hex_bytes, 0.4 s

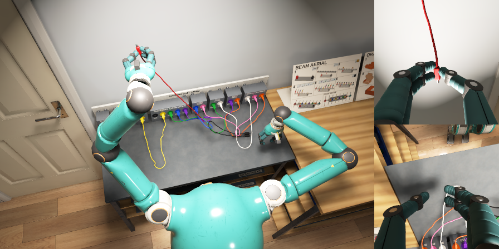R 430 1241 677, -1 100 -1, -99 -2 -11, 27, tips 0 -22 145, 12 22 147, -12 22 147. L -140 661 678, -12 22 97, -98 11 -14, 5, tips 0 12 145, 12 -10 147, -12 -10 146. Base. Camera 1384, 2 85 53, 100 -2 0

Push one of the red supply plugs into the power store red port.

800800800800800800C8A8008008008008008008008008007FEB5F8265D28139B4FFF800800800800800800800800800800800800
